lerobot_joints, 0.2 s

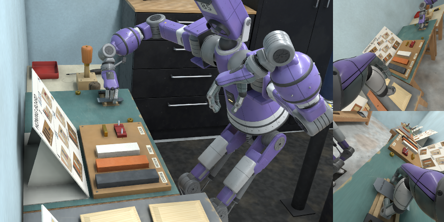R joints 99 89 -88 99 125 -59 -80, 398 -374 6, 0 0 -100, 27 96 0, 29, tips 16 16 107, 16 78 108, 6 43 74, -10 40 66. L joints 112 75 -32 92 110 -106 -23, 421 382 341, 0 0 -100, -65 76 0, 30, tips 15 -24 124, 21 -69 126, 4 -69 125, -12 -70 122. Torso joints 366. Base. Camera 1142 1139 834, -51 -73 -45, -85 53 9
{"right_j1.pos": 99.4, "right_j2.pos": 88.7, "right_j3.pos": -87.7, "right_j4.pos": 99.4, "right_j5.pos": 125.2, "right_j6.pos": -58.9, "right_j7.pos": -80.3, "right_grip.pos": 31, "right_thumb_x.pos": 15.8, "right_thumb_y.pos": 16.2, "right_thumb_z.pos": 106.9, "right_index_x.pos": 16.0, "right_index_y.pos": 77.6, "right_index_z.pos": 107.7, "right_middle_x.pos": 6.2, "right_middle_y.pos": 43.4, "right_middle_z.pos": 74.2, "right_ring_x.pos": -9.9, "right_ring_y.pos": 40.2, "right_ring_z.pos": 66.1, "left_j1.pos": 112.1, "left_j2.pos": 75.3, "left_j3.pos": -32.3, "left_j4.pos": 91.7, "left_j5.pos": 109.6, "left_j6.pos": -106.3, "left_j7.pos": -23.0, "left_grip.pos": 31, "left_thumb_x.pos": 14.9, "left_thumb_y.pos": -23.9, "left_thumb_z.pos": 124.3, "left_index_x.pos": 20.9, "left_index_y.pos": -68.9, "left_index_z.pos": 125.6, "left_middle_x.pos": 4.1, "left_middle_y.pos": -69.3, "left_middle_z.pos": 125.3, "left_ring_x.pos": -12.4, "left_ring_y.pos": -69.5, "left_ring_z.pos": 121.7, "t1.pos": 365.8, "forward.pos": 0.0, "left.pos": 0.0, "turn_left.pos": 0.0}

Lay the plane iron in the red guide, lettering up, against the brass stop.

{"right_j1.pos": 99.4, "right_j2.pos": 88.7, "right_j3.pos": -87.7, "right_j4.pos": 99.4, "right_j5.pos": 125.1, "right_j6.pos": -58.9, "right_j7.pos": -80.3, "right_grip.pos": 28, "right_thumb_x.pos": 15.8, "right_thumb_y.pos": 18.2, "right_thumb_z.pos": 106.9, "right_index_x.pos": 16.0, "right_index_y.pos": 74.6, "right_index_z.pos": 107.6, "right_middle_x.pos": 6.2, "right_middle_y.pos": 43.4, "right_middle_z.pos": 74.0, "right_ring_x.pos": -9.9, "right_ring_y.pos": 39.7, "right_ring_z.pos": 65.8, "left_j1.pos": 112.1, "left_j2.pos": 75.3, "left_j3.pos": -32.3, "left_j4.pos": 91.7, "left_j5.pos": 109.6, "left_j6.pos": -106.3, "left_j7.pos": -23.1, "left_grip.pos": 31, "left_thumb_x.pos": 15.0, "left_thumb_y.pos": -23.8, "left_thumb_z.pos": 124.3, "left_index_x.pos": 20.9, "left_index_y.pos": -69.0, "left_index_z.pos": 125.7, "left_middle_x.pos": 4.1, "left_middle_y.pos": -69.3, "left_middle_z.pos": 125.4, "left_ring_x.pos": -12.4, "left_ring_y.pos": -69.6, "left_ring_z.pos": 121.7, "t1.pos": 365.8, "forward.pos": 0.2, "left.pos": -0.1, "turn_left.pos": 0.0}
